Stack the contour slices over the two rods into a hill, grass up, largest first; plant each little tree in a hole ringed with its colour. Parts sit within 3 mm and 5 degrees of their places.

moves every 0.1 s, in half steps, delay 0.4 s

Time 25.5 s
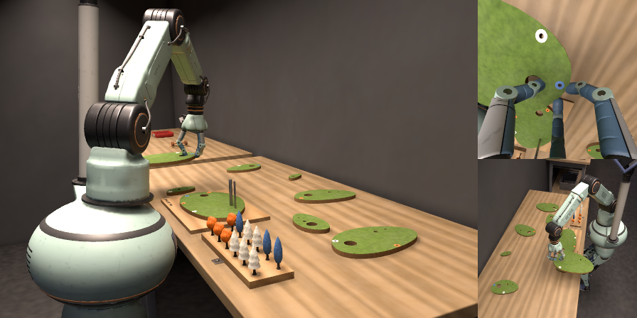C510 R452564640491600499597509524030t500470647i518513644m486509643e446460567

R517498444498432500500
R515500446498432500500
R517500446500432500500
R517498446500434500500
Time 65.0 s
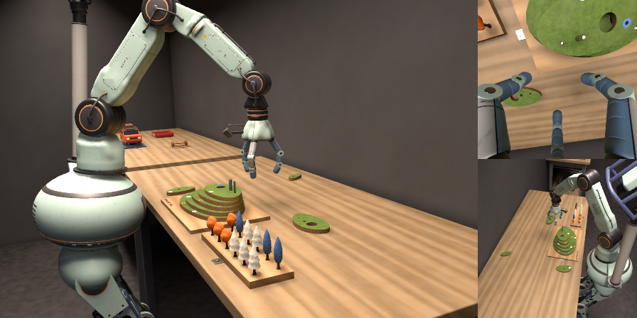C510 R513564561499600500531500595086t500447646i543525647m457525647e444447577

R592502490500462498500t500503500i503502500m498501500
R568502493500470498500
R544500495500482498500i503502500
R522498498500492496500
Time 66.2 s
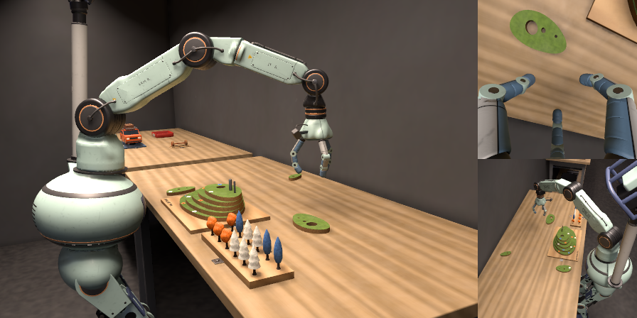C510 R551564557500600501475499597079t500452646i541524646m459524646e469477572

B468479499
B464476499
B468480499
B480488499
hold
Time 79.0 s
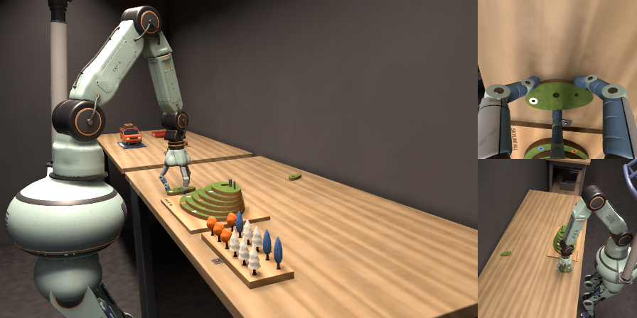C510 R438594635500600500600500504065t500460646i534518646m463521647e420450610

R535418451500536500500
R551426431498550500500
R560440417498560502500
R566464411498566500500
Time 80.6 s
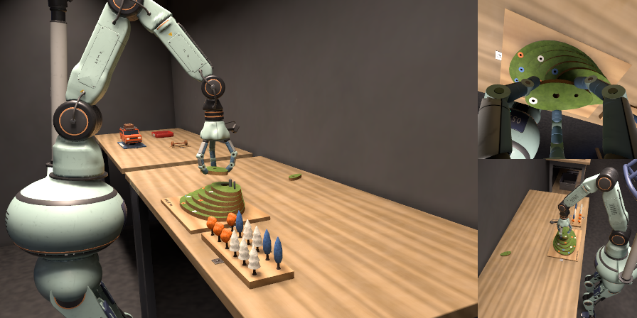C510 R479565580499600501519501402065t500460646i533519646m462521646e420439575

hold
hold
Ri492498499m513494498
hold
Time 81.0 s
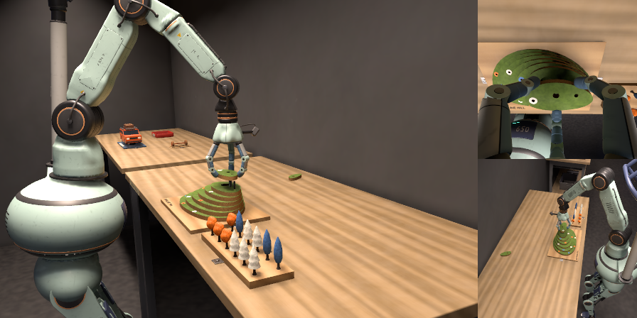C510 R488565567499600500487500401065t500460646i533519646m462521646e426443570

R502506502500496500500
R502510502500492502500
R502516502
R500518502
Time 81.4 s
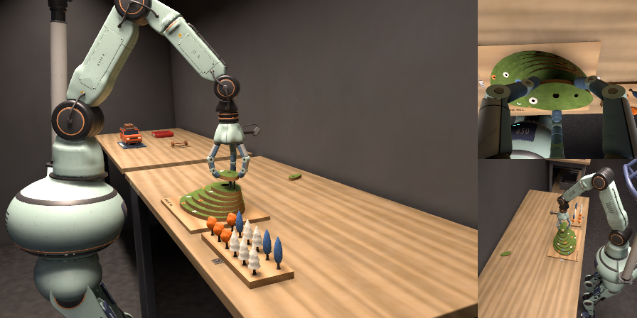C510 R489566567500600500485500401065t500460646i533519646m462521646e427443570

R500516500
R500512500
R500506500
R500502500
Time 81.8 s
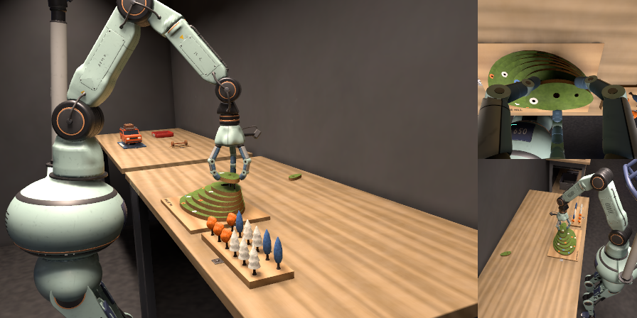C510 R489568567499600500489500401065t500461646i534520646m463522647e428444570

hold
hold
R500506500
R500512500500500498500
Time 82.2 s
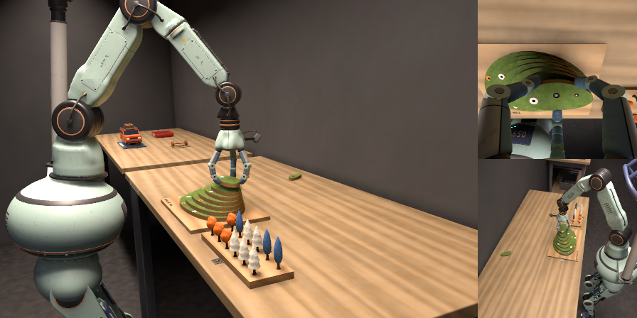C510 R489570567499600500489500401065t500461646i534520646m463521647e430445570

R500512500
R500510500t500504499i494499499m510494498
Rt500501500i498500500m503498500
Rt500499500i501501500m499501500
Rt500497500i503502500m497502500
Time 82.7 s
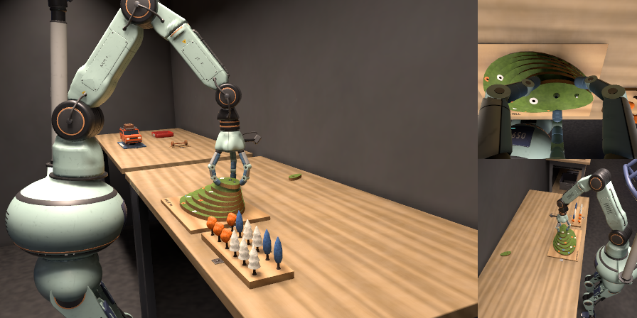C510 R489572567499600500488500401065t500461646i534520646m463521647e431445570

Rt500495500i504503500m496502500
Rt500493500i506504500m495503500
Ri505503500m498501500
R500502500m501500500
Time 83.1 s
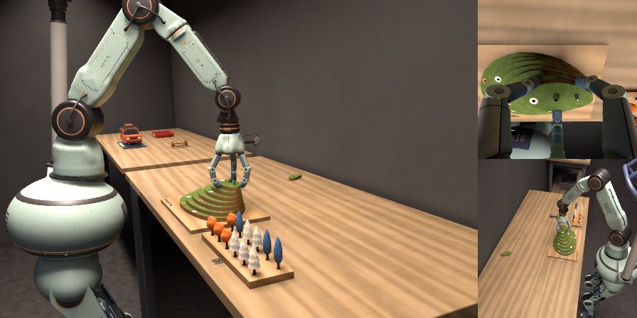C510 R489573567500600500488500401067t500460646i534520646m461522647e431446570

Ri502500500m501499500
Ri501500500
hold
hold
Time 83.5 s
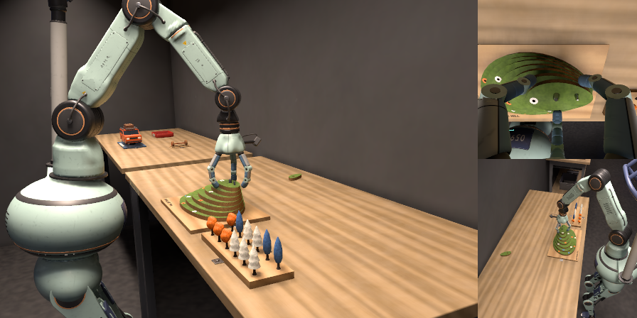C510 R489573567500600500488500401079t500453646i540524646m457525647e431446570

R500484502500498500500
R504466508500494500500
R519456530500478500500
R535456553500460500500t500506500i495497500m505497500
R550474577498442500500t500501500i498499500m502499500
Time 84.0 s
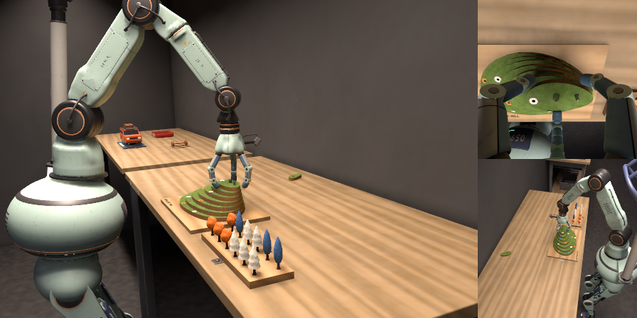C510 R489573567500600500488500401080t500452646i541524646m458524647e432446570

R560492595498428500500t500505499i493496499m507497499
R564500603500422500500t500505500i496497500m505498500
R566500605500420500500i496498500
R564502605500420498500t500504500i496498500m504497500
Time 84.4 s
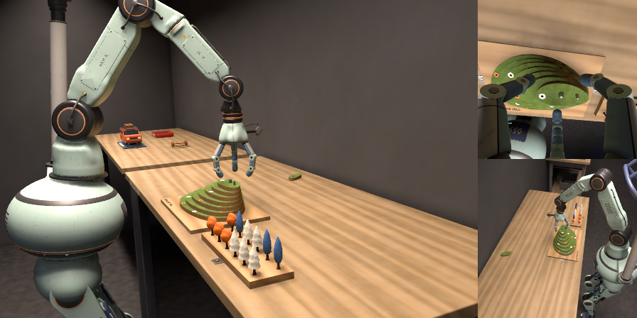C510 R493565573500600500505500400078t500454646i541524646m459523647e429444573

R564502605500422498500t500501500i498499500m502498500
R564500603500422498500t500505499i493496499m507496498
R566502603502420498500t500501500i499499500m502499499
R566502603502420498500t500505500i495497499m506497499
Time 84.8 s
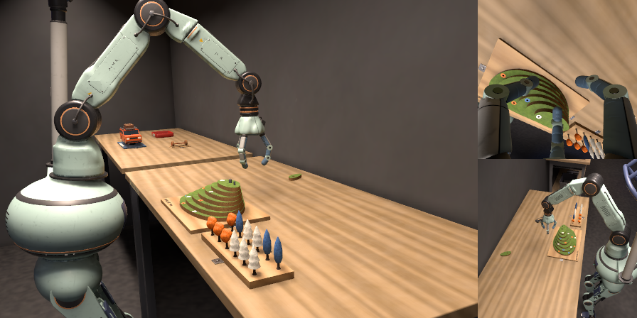C510 R506563595500600498559498419065t500460646i535520646m465521647e437451582

R564502601502422496500t500500501i502501501m498501501
R562500597502426496500m498501501
R556500589502432496500
R543500565502448498500
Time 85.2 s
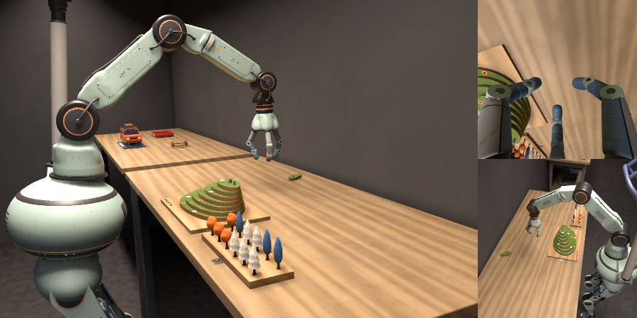C510 R520564619502600499595498468055t500463646i530518646m470518646e446463593

R529500541502468498500
R514500522502484498500
hold
hold
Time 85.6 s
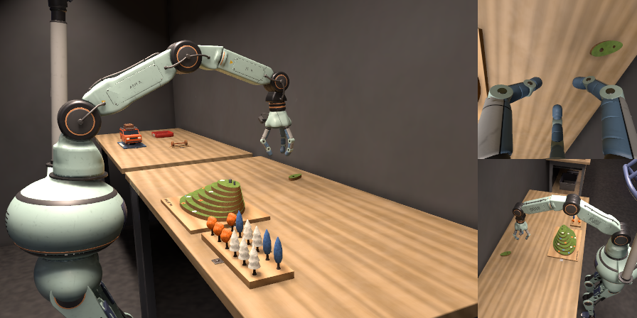C510 R533564640504600501597496524057t500464647i532518647m469518646e454482603

hold
B501501500
B506505500
B514512500
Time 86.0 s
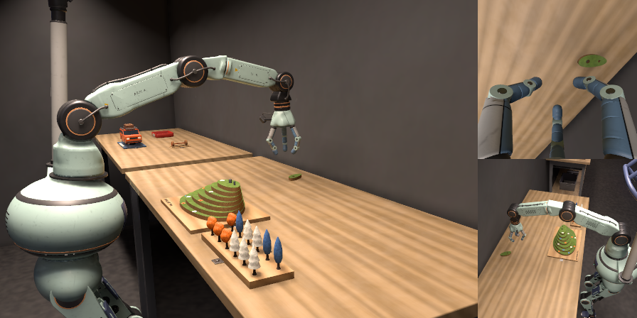C510 R537564646504600502592495538057t500464647i532518647m468518646e457490606

B523520500
B529527501
B532529501
B530527500
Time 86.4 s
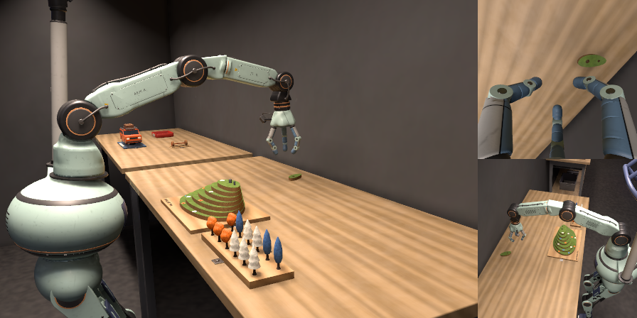C510 R537563646504600503592495538057t500464647i532518647m468518646e457490607

B525523500
B518516500
B508507500
hold
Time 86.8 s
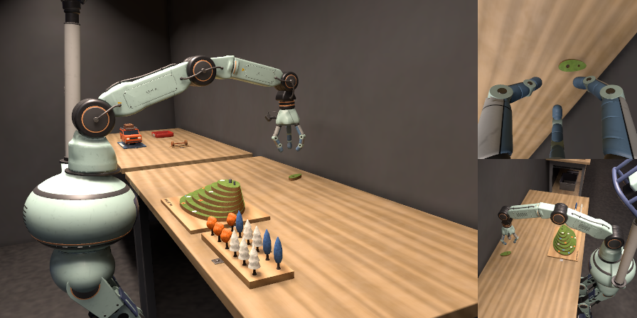C510 R544564662504600503592495538057t500464647i532518647m468518646e464490622

hold
hold
R502500504
hold
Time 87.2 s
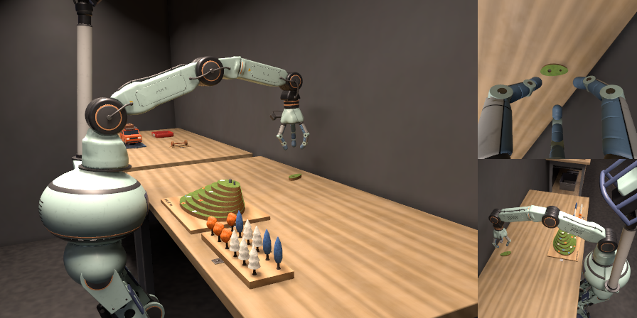C510 R549564673504600502592495538057t500464647i532518647m468518646e469490632

hold
hold
R498516500498500502500
R498534500498500506500
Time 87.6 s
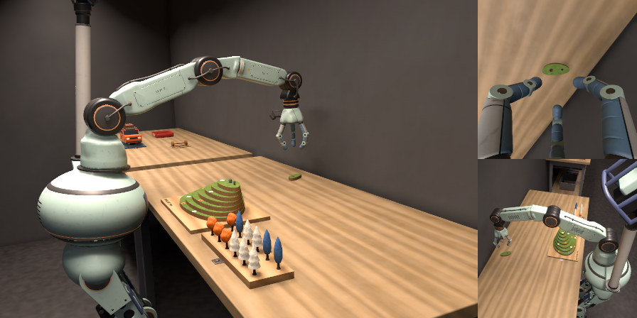C510 R548564671504600503592495538057t500464647i532518647m468518646e468490631

R498554500498500506500
R500566498498500504500
R500572500498500504500
R500574500
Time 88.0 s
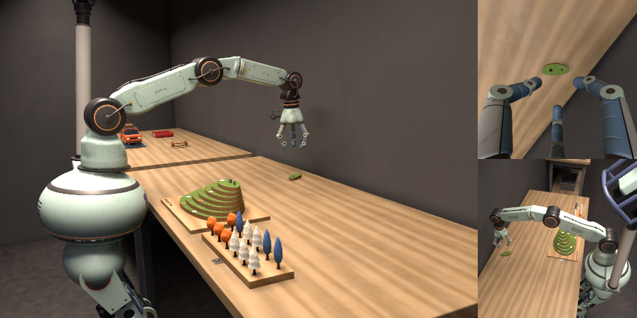C510 R548565671504600502592496538057t500464647i532518647m468518646e469491631

R500572500
R500564500t500506500i495497500m505497500
R500548500t500512500i489494500m510494500
R500530500t500506500i495497500m505497500
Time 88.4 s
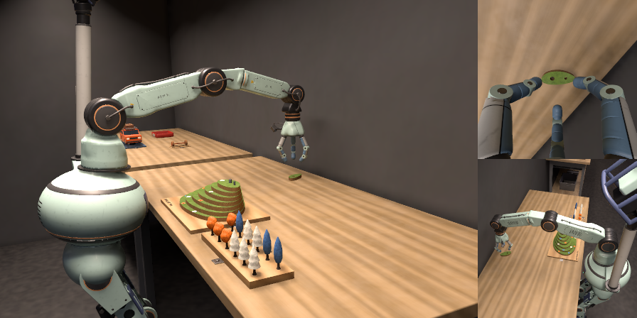C510 R548578671500600501592500538057t500464647i532518647m468518646e471501633

R500514500t500504498i494497498m506497498
Rt500507497i491496496m510494496
Rt500509497i489495496m512493496
R500500500m512493496
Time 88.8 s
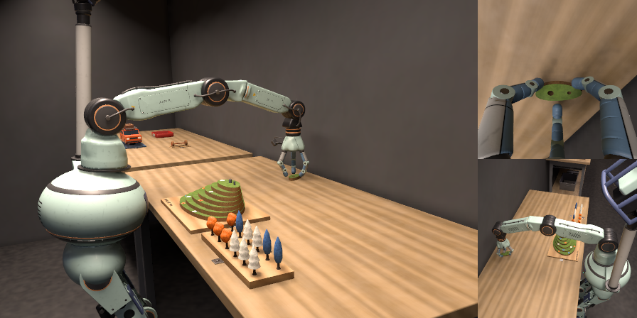C510 R548592671499600500592501538048t500469647i528516647m472516647e473509633

R500498500
R500484500t500506498i493499498m511492496
R500466500i493501498
R498442496500504500500
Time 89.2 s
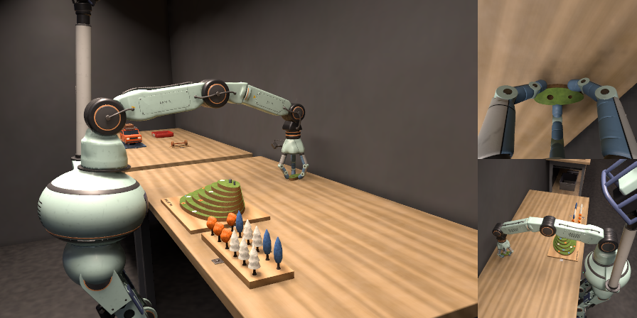C510 R548594671499600500592500538040t500473646i524513645m474515646e473509633

R492422486500508500500
R479410462500520500500
R463414437500536500500t500505498i493502498m512491495
R452428413500550500500
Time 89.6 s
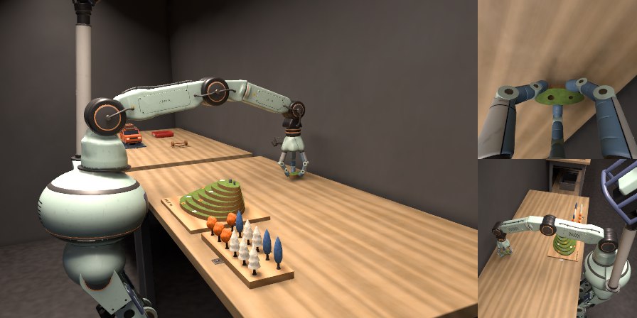C510 R548590671500600501592500538038t500474646i522511645m474516647e473507633

R444448399498558502500
R440472395498560502500
R442492395500560502500
R440500393500560502500
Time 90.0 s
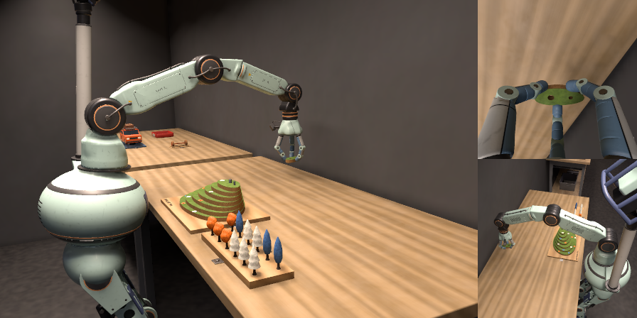C510 R543572663500600501597499523039t500474646i522512645m473516647e468485628

R440500393498560502500
R440500393498562502500i494502499m512490495
R440500395498562502500
R442500395500560500500
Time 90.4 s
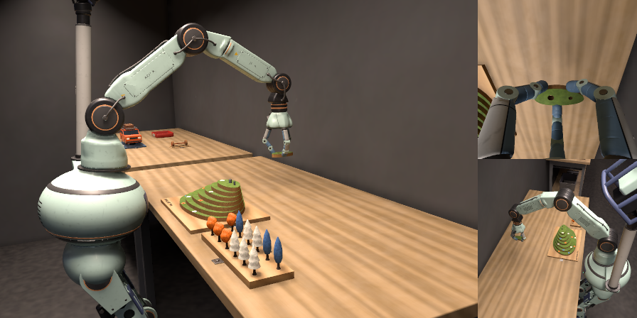C510 R531565640501600501597500478039t500474645i521512645m473515647e458463616

R442500393500560500500
R442500395498560502500
R440500393498562502500
R440500393498560502500i495502499m514491494
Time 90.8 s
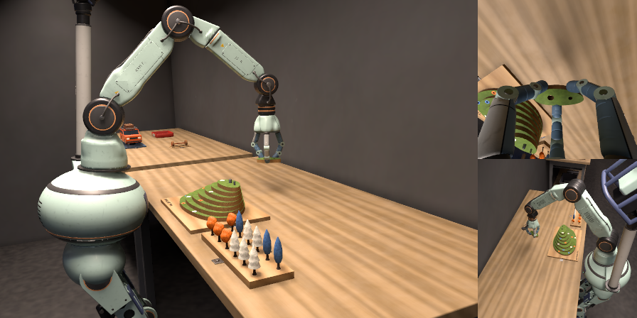C510 R518565616500600501577500436039t500474645i521513645m472515647e449452605

R442500395498560502500
R446500401498556500500
R452500411498550500500
R465498433498538500500
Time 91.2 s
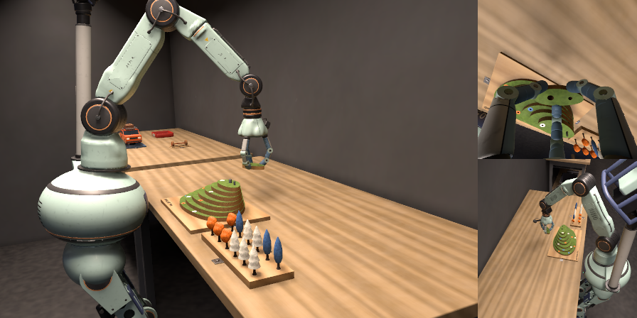C510 R506565593500600501539501408039t500474645i521513645m472515647e441445595

R477500456498526502500
R488500480500512502500
hold
R500500500
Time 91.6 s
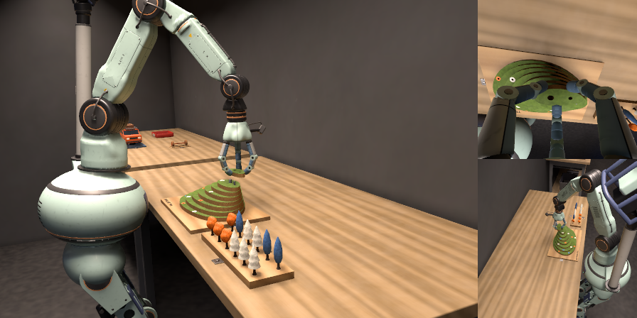C510 R494565571501600501497501400039t500474645i521513645m472515647e435441587

hold
R502502500
R504504502498494500500
R506510504498490502500
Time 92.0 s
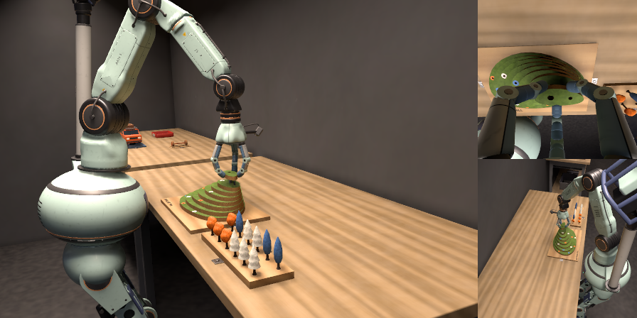C510 R491565565500600501485501401039t500474645i521513645m472515647e434441585

R504514502500492502500
R502516502
R502514500
R500512500
hold
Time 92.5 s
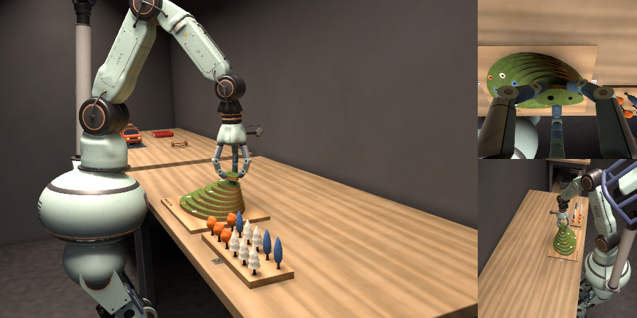C510 R491566565499600500489500401039t500474645i521513645m472515647e435441585

hold
hold
R500502500500498498500
Rt500503499i496501499m511494496
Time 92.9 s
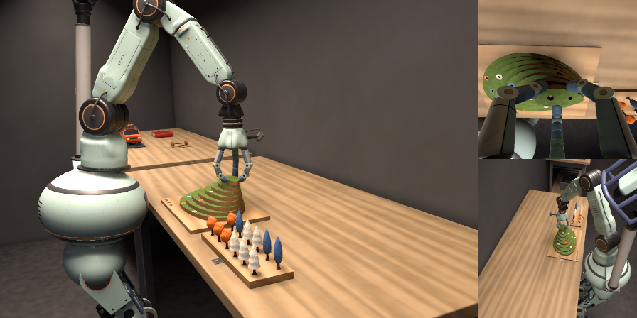C510 R492570565499600500490500400039t500474645i521513645m472515646e437443584

R500502500t500501500i499500500m504498499
Rt500499500i501501500m499500500
Rt500497500i503502500m497501500
Rt500495500i504503500m496502500
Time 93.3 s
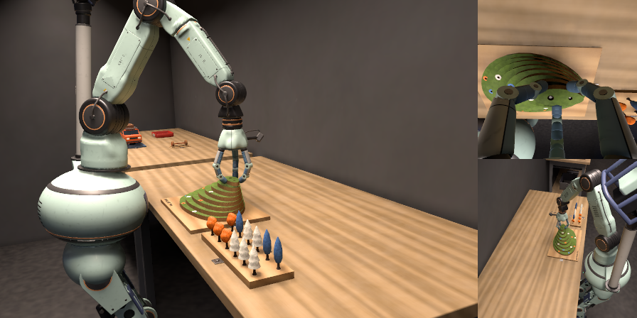C510 R492570565500600500491500400039t500474645i521513645m472515646e437443584

Rt500492501i507504501m496503500
Rt500494501m499502500
Ri505502501m501500500
hold
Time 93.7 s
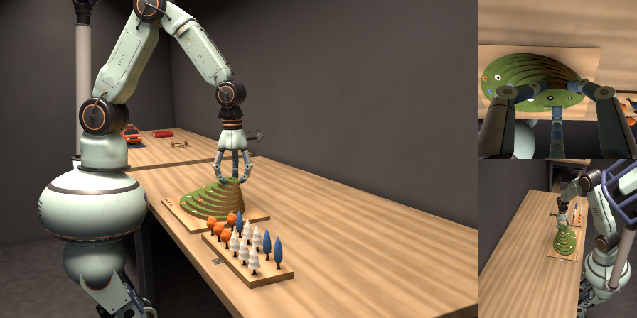C510 R492570565500600500491500400044t500472646i523514645m470516647e437443584

hold
R500486500
R502472496500504500500t500499500
R512472482500516500500
R523478462500532500500t500505500i495498500m505498500
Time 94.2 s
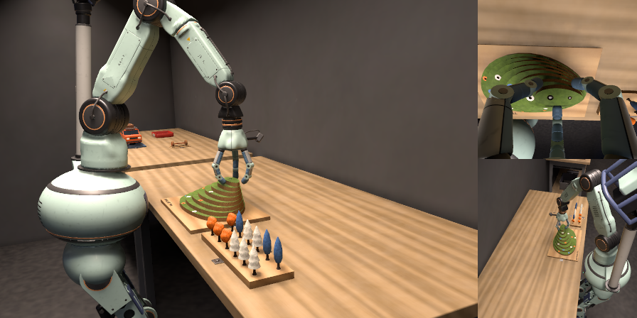C510 R492570565500600500491500400054t500465647i530517647m468518647e437443584

R539488437500552500500t500505500
R548496419500566500500t500505500i495498500m505497500
R550500415500570500500t500505500i496497500m505497500
R546500421500566500500t500501500i499499500m501499500
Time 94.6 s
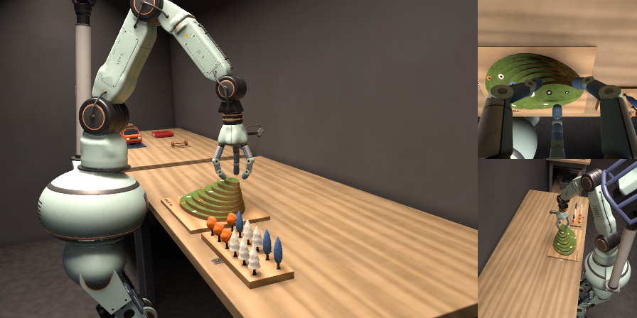C510 R493566564500600500486500401055t500465647i530517647m469518647e435442584

R537500439498550500500t500504499i494496498m506497498
R523500462498532498500t500501500i499500500m501500500
R512500482498516498500t500504499i496498499m504497499
Rt500506498i493496497m507495497
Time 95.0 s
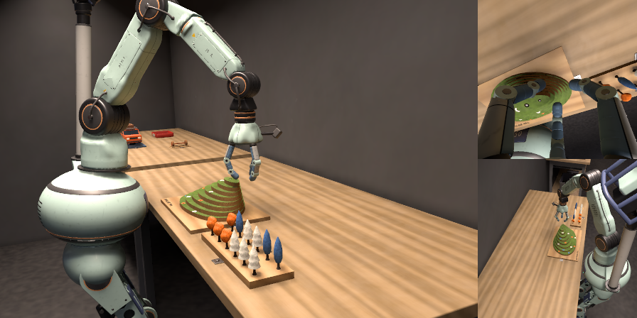C510 R502564548500600501444501417043t500471647i525515647m475515647e442447577

R500500500500500500500t500501500i499499500m501499500
Rt500498501i503501501m498502501
Rm496503502
B496496500
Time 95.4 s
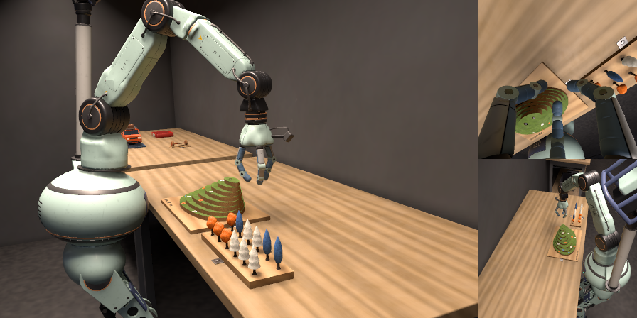C510 R508564538500600500423500436036t500474646i522513646m478513646e446451572

B490490500
B483484500
B477478499
B471473499
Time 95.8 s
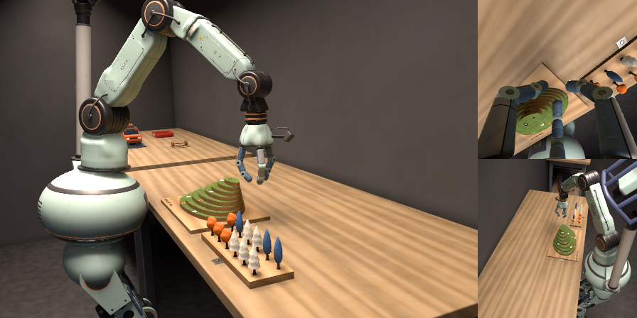C510 R508564538500600500423500436034t500475646i522512646m479513646e446451571

B467469499
B466467500
B465466500
B465467499
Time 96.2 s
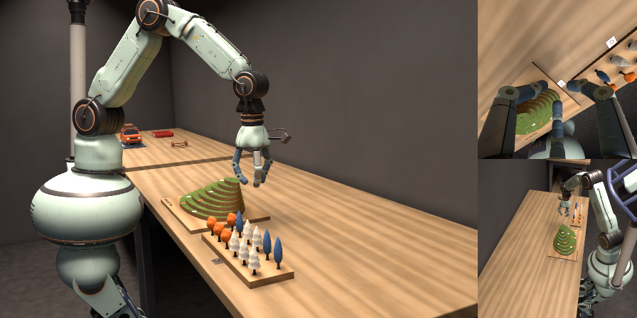C510 R505564530500600500423500436036t500474646i523513646m478513646e442451563

B467469499
B470472499
B475476500
B480481500
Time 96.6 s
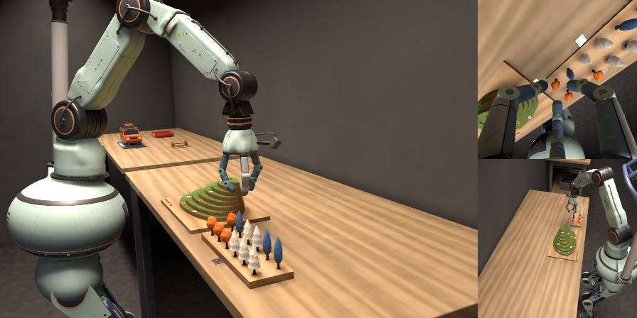C510 R497564510500600500423500436036t500474646i523513646m478513646e434451544

B487488500
R500500504 B494494500
hold
hold
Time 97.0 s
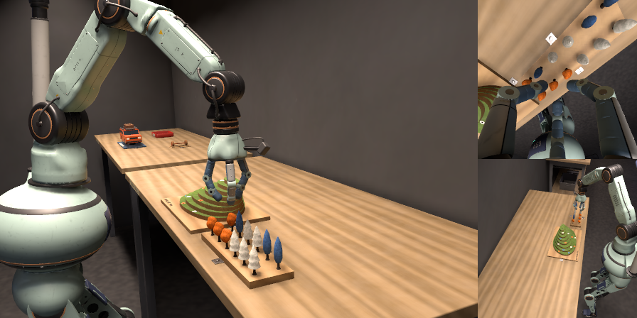C510 R489564493500600501423501436036t500474646i523513646m478513646e427451527

hold
hold
R498514496
R500530496
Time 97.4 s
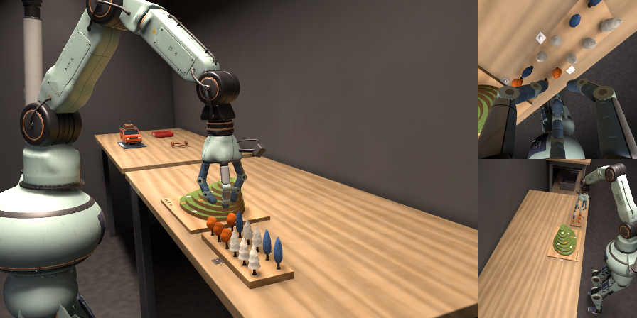C510 R487564488500600500423501436036t500474646i523513646m478513646e425451522

R502550498
R500564500
R500566500
R500558500
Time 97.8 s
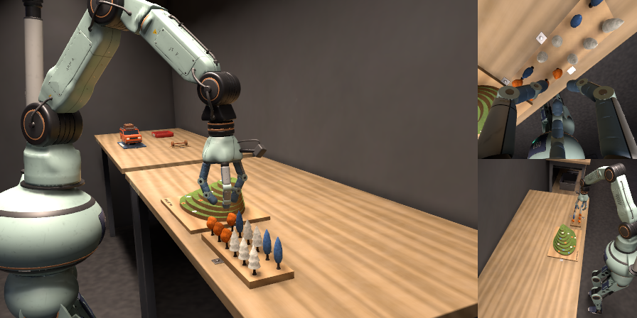C510 R487565488500600500423500436036t500474646i523513646m478513646e425452522

R500542500
R500526500
R500512500
hold
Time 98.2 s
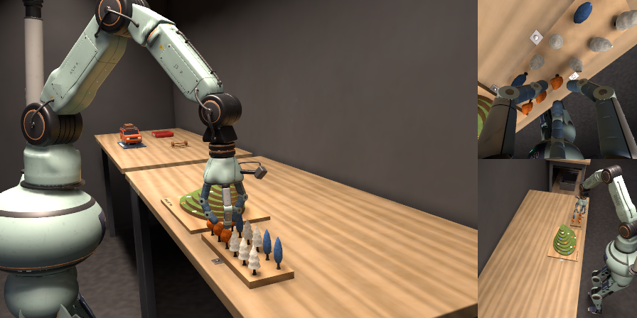C510 R487578488500600500423500436036t500474646i523513646m478513646e431457519

R500500500
hold
Rt500504500i497499500m503498500
Rt500503499i496498499m504498499
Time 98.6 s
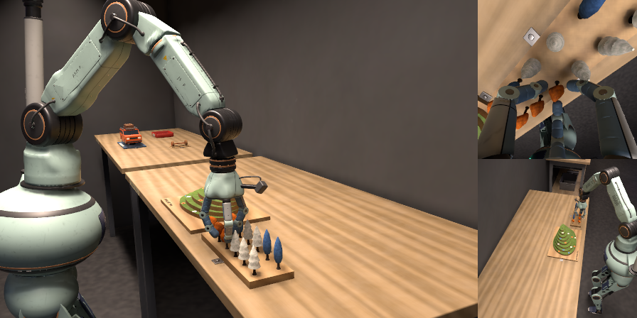C510 R487584488500600500423500436036t500474646i523513646m478513646e433461518

R502500502t500504500i497499500m503498500
Rt500504500i492495500m504498500
Rt500506501i493496501
Rt500504500i497498500m504498500
Rt500501499i498499499m503498499
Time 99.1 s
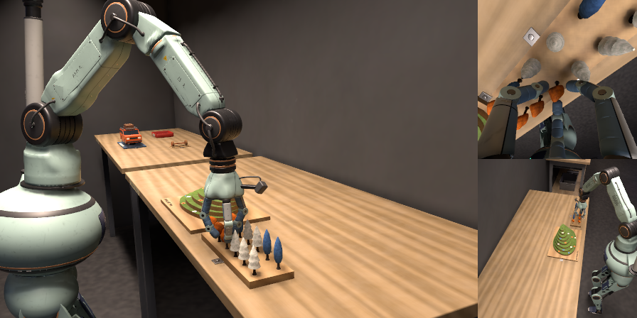C510 R487584488500600500423500436031t500477646i521512646m480512646e433461518

Rt500504497i493497496m509494496
Rt500509495i488494493m513491492
Rt500506497i491496496m509494495
Ri492497496
